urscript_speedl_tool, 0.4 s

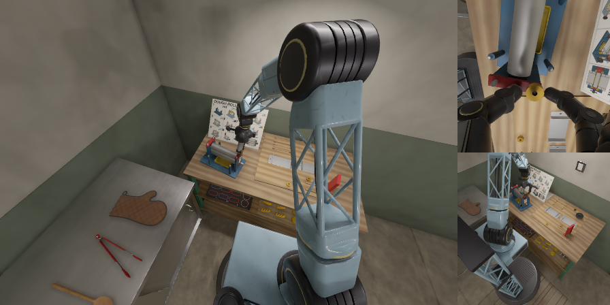R 91 720 603, 0 100 1, 35 -1 94, 35, tips 0 -31 176, 30 123 158, 0 27 178, -30 124 157. Base. Head 17 52. Camera 1775, 1 79 62, 100 -1 0

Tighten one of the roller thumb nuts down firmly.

speedl(in_tool([0.003, 0.001, 0.001, 0.01, 0.01, -1.86]), a=5)
rq_move(197)
set_thumb([0.000, 0.000, 0.000])
set_index([0.000, 0.000, 0.000])
set_middle([0.000, 0.000, 0.000])
set_ring([0.000, 0.000, 0.000])
set_base([0.000, 0.000, 0.000])
set_head([0.00, 0.00])
